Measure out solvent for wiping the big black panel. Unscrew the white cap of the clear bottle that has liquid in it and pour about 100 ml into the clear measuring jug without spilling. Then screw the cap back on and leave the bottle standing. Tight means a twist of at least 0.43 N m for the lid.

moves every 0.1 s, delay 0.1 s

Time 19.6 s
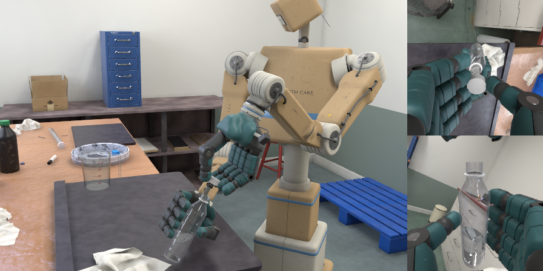C515 R490630499492477403412456518043t500463680i543531683m514531683r486531683l457531683e524624639 L508599504453586483422450463022t500530680i543483684m514483684r486483684l457483684e591587562

hold
L502498501
hold
hold
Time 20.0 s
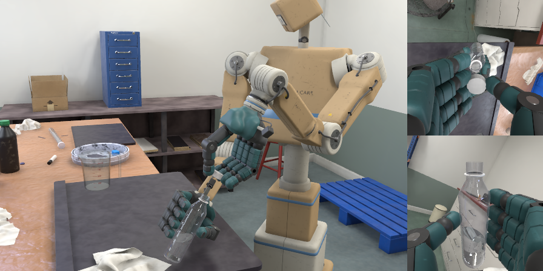C515 R490630499492477403412456518043t500463680i543531683m514531683r486531683l457531683e524624639 L509596504453587483421450464022t500530680i543483684m514483684r486483684l457483684e591586561

L502499501
hold
R502497502
hold
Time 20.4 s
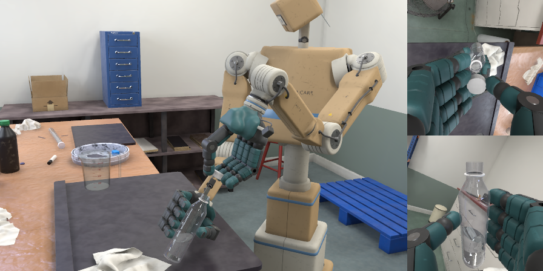C515 R490630499492477403412456518043t500463680i543531683m514531683r486531683l457531683e524624639 L509596504453587483421450464022t500530680i543483684m514483684r486483684l457483684e591586561

R502497501
hold
R502497501
R496494505498500499500
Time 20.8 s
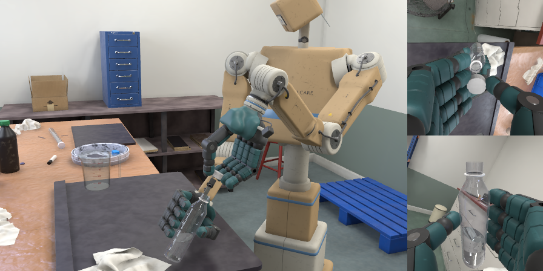C515 R490630499492477403412456518043t500463680i543531683m514531683r486531683l457531683e524624639 L509596504453587483421450464022t500530680i543483684m514483684r486483684l457483684e591586561

R487491511497502498500 L502498501
R476487519495503496500
R469482526492504494500 Lt500488497r500507497
R463478532490505493500
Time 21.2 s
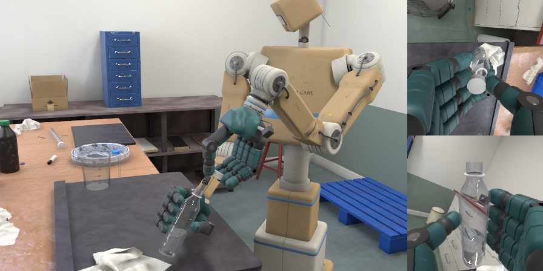C515 R484627503489474404411460521043t500463680i543531683m514531683r486531683l457531683e522625642 L509596504453587483421450464022t500530680i543483684m514483684r486483684l457483684e591586561

R460476537489506492500
R458474541488507491500
R459474543487507491500
R461474544487506492500
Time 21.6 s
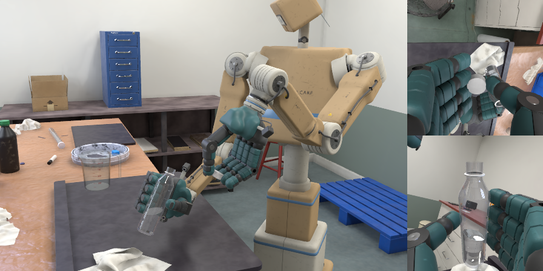C515 R466618518478462410409475533043t500463680i543531683m514531683r486531683l457531683e516627652 L509596504453587483421450464022t500530680i543483684m514483684r486483684l457483684e591586561

R462474544487506492500
R463474546487506492500
R464475548487506491500
R466475549486506491500
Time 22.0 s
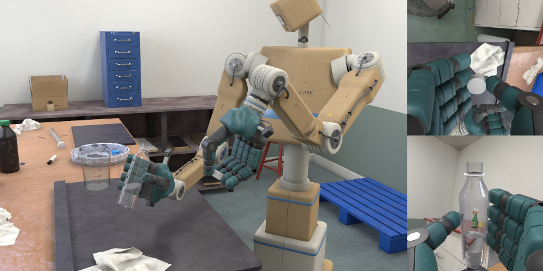C515 R449608537467450420410492542043t500463680i543531683m514531683r486531683l457531683e510627664 L509596504453587483421450464022t500530680i543483684m514483684r486483684l457483684e591586561

R467476550486506491500
R468477551486506490500
R468477552486506490500
R469478553486506489500
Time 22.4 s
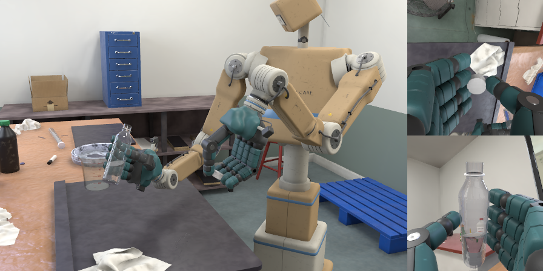C515 R434599559454442432413513547043t500463680i543531683m514531683r486531683l457531683e505625676 L509596504453587483421450464022t500530680i543483684m514483684r486483684l457483684e591586561

R470480554486505488500
R471483555486505487500
R471485556486505486500
R472488557485505483500
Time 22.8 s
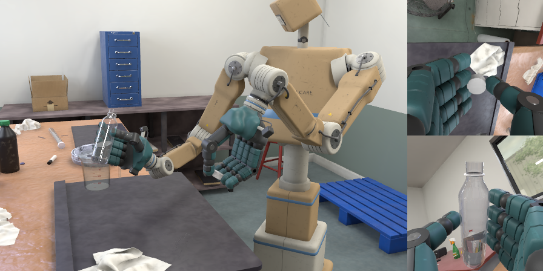C515 R421591581441441446420537547043t500463680i543531683m514531683r486531683l457531683e500621690 L509596504453587483421450464022t500530680i543483684m514483684r486483684l457483684e591586561

R472492558485505481500
R474499557486505478500
R477507554487504476500
R482515549489504474500
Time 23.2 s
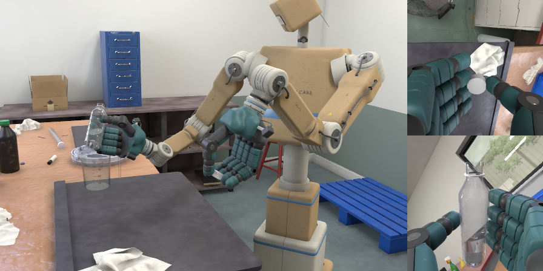C515 R408589605423451460437566541043t500463680i543531683m514531683r486531683l457531683e494612707 L509596505453587483421450464022t500530680i543483684m514483684r486483684l457483684e592586560

R487521543492504473500
R494525535494504475500
R500526528496504478500
R503523521498503482500
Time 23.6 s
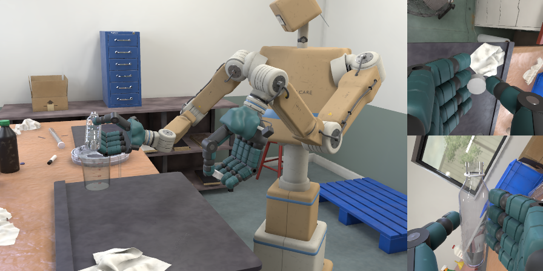C515 R401599623408480467469589533043t500463680i543531683m514531683r486531683l457531683e490599723 L509596505453587483421450464022t500530680i543483684m514483684r486483684l457483684e592586560

R504517515499502487500
R503510509500502492500
hold
hold
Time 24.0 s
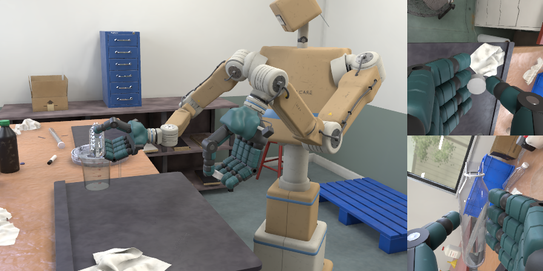C515 R402608630405499470489594533043t500463680i543531683m514531683r486531683l457531683e488592728 L509596504453587483421450464022t500530680i543483684m514483684r486483684l457483684e592586560

R502497501499500500500
hold
hold
hold
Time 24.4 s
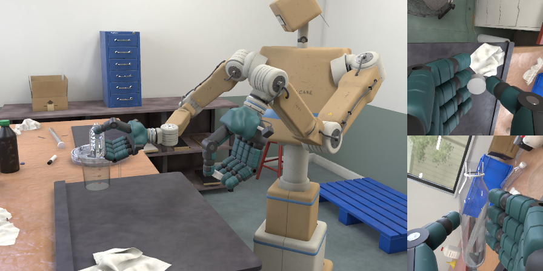C515 R402608630404500471490594532043t500463680i543531683m514531683r486531683l457531683e488592728 L509596504453587483421450464022t500530680i543483684m514483684r486483684l457483684e592586560

hold
R501498500
R500498500
hold
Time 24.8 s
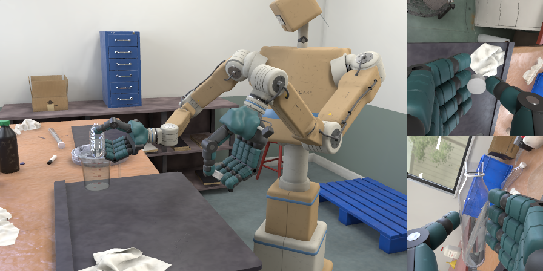C515 R402608630404500471490594532043t500463680i543531683m514531683r486531683l457531683e488592728 L509596504453587483421450464022t500530680i543483684m514483684r486483684l457483684e592586560

hold
R502498500499500500500
R502497499494500498500
R502497498487500496500
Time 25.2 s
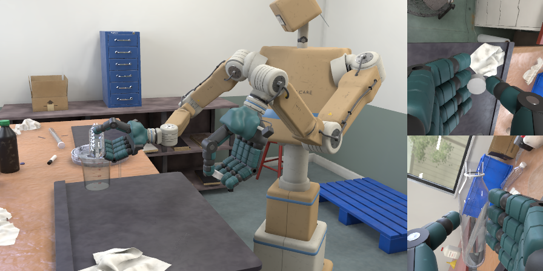C515 R402609630404500471490594532043t500463680i543531683m514531683r486531683l457531683e488592728 L509596504453587483421450464022t500530680i543483684m514483684r486483684l457483684e592586560

R503496497484500495500
R503496498484500495500
R502494499485500496500t500513497m500495499
R501493500486500496500
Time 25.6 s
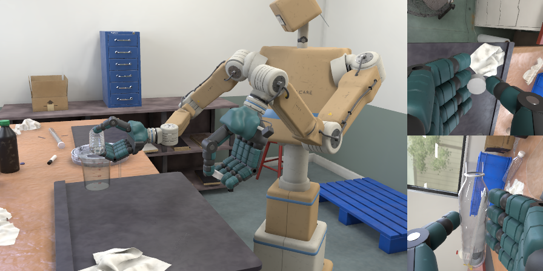C515 R403608629404500471497599512043t500463680i543531683m514531683r486531683l457531683e488593727 L509596504453587483421450464022t500530680i543483684m514483684r486483684l457483684e592586560

R502492500488500497500
R502491501490500497500
R501491501492500498500
R501492501494500499500
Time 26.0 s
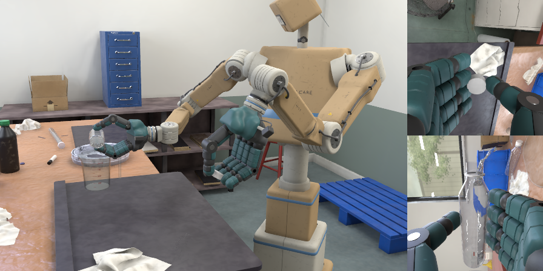C515 R403606629404500471502600493042t500463680i543532683m514532683r486532683l457532683e486591727 L509596504453587483421450464022t500530680i543483684m514483684r486483684l457483684e592586560

hold
hold
R502497501500500500500
hold
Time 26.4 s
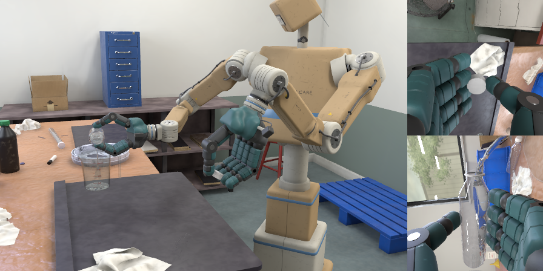C515 R403604629404500471503599488042t500464680i543532683m514532683r486532683l457532683e485589728 L509596504453587483421450464022t500530680i543483684m514483684r486483684l457483684e592586560

hold
R501498501
hold
hold
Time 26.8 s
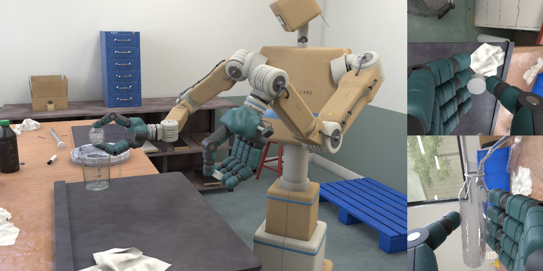C515 R403604629404500471504599488042t500464680i543532683m514532683r486532683l457532683e485589728 L509596504453587483421450464022t500530680i543483684m514483684r486483684l457483684e592586560

hold
hold
hold
hold
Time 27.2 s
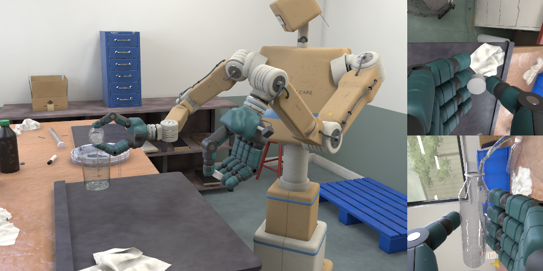C515 R403604629404500471504599488042t500464680i543532683m514532683r486532683l457532683e485589728 L509596504453587483421450464022t500530680i543483684m514483684r486483684l457483684e592586560

hold
hold
Lm500507497
hold
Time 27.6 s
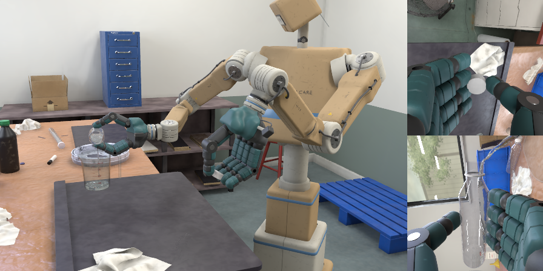C515 R403604629404500471504599488042t500464680i543532683m514532683r486532683l457532683e485589728 L509596504453587483421450464022t500530680i543483684m514483684r486483684l457483684e592586560

hold
hold
hold
hold
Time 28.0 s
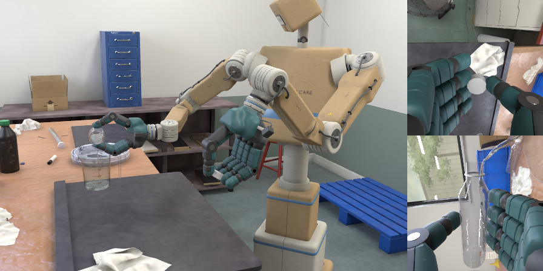C515 R403604629404500471504599488042t500464680i543532683m514532683r486532683l457532683e485589728 L509596504453587483421450464022t500530680i543483684m514483684r486483684l457483683e592586560

hold
R502499500502500501500
R502503500508500502500
R501507501515500504500
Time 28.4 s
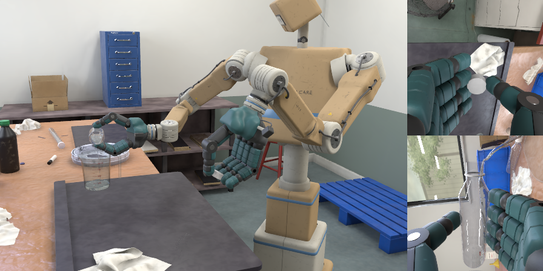C515 R403604629404500471503599489042t500464680i543532683m514532683r486532683l457532683e485589728 L509596504453587483421450464022t500530680i543483684m514483684r486483684l457483683e592586560

R501508503522500507500
R500502501525500511500
R497487494522500517500
R496472484517499524500
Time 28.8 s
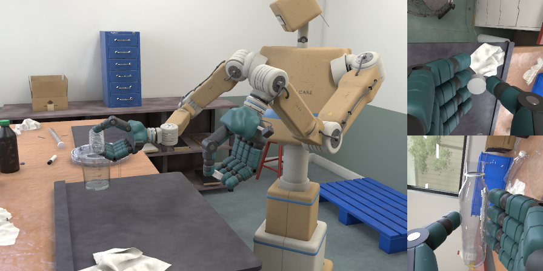C515 R402607629404498471493598518042t500464680i543532683m514532683r486532683l457532683e488593727 L509596504453587483421450464022t500530680i543483684m514483684r486483684l457483683e592586560

R500465473511499528500
R507466465507498529500
R516472458507497528500
R522480453509497527500
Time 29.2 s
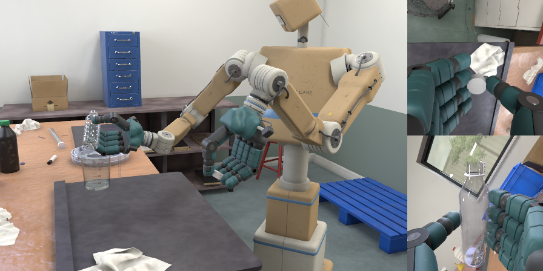C515 R401594618411468467457583536042t500464680i543532683m514532683r486532683l457532683e491604717 L509596504453587483421450464022t500530680i543483684m514483684r486483684l457483683e592586560

R527489449511497524500
R529496447512496521500
R530502446512496518500
R530506446513496516500
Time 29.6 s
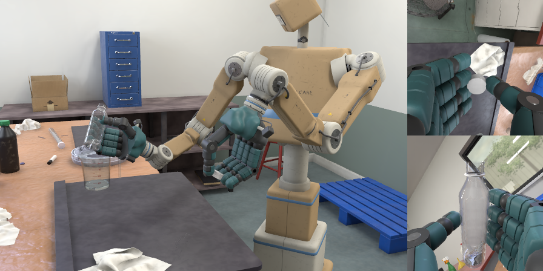C515 R412589597429444457430555545042t500464680i543532683m514532683r486532683l457532683e497617700 L509596504453587483421450464022t500530680i543483684m514483683r486483684l457483683e592586560

R531510447513495514500
R532512448513495513500
R532514449513495512500
R532515450513494510500
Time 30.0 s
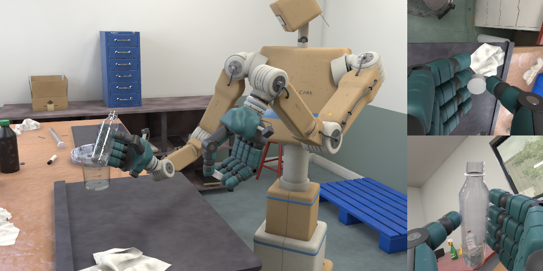C515 R425594574444439444418529550042t500464680i543532683m514532683r486532683l457532683e502623684 L509596504453587483421450464022t500530680i543483684m514483684r486483684l457483683e591586561

R533516451512494509500
R534517452512494509500
R535518453513494509500
R536518454513494509500
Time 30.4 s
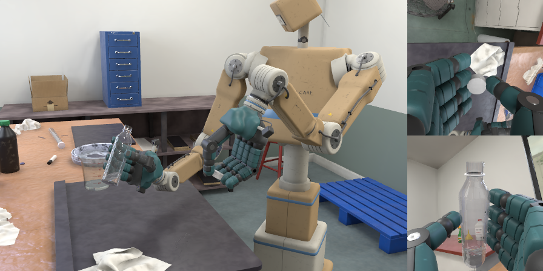C515 R438601552456443431413508548042t500464680i543532683m514532683r486532683l457532683e507626671 L509596504453587483421450464022t500530680i543483684m514483684r486483684l457483683e591586561

R537519455512494508500
R538520456512494508500
R539520458512494508500
R540519459512493508500
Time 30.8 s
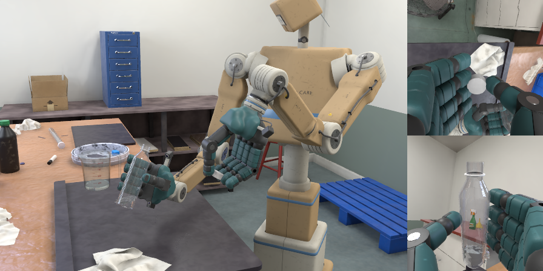C515 R453611532468451419410489543042t500464680i543532683m514532683r486532683l457532683e513627659 L509596504453587483421450464022t500530680i543483684m514483684r486483684l457483683e591586561

R542519460513493508500
R543520462512493508500
R542519465511493508500
R540517468511493507500
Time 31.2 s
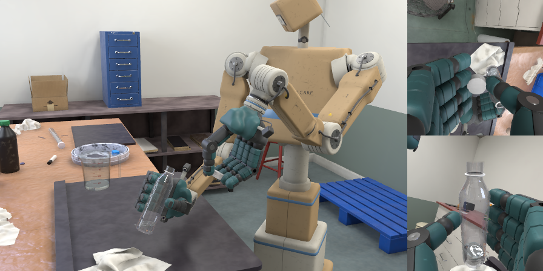C515 R471620514480463409410471532042t500464680i543532683m514532683r486532683l457532683e518626649 L509596504453587483421450464022t500530680i543483684m514483684r486483684l457483683e591586561

R535514474509494506500
R530511480507495505500
R524509485506496504500
R517505488504497503500
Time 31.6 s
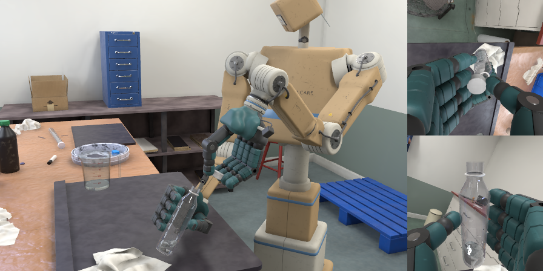C515 R485628502489473404411459521042t500464680i543532683m514532683r486532683l457532683e523625641 L509596504453587483421450464022t500530680i543483684m514483684r486483684l457483683e591586561

R509502494
hold
hold
hold
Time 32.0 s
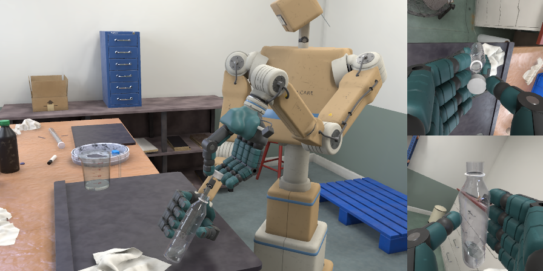C515 R490630498492476403412456518042t500464680i543532683m514532683r486532683l457532683e524624639 L509596504453587483421450464022t500530680i543483684m514483684r486483684l457483683e591586561

hold
hold
R502497502
hold
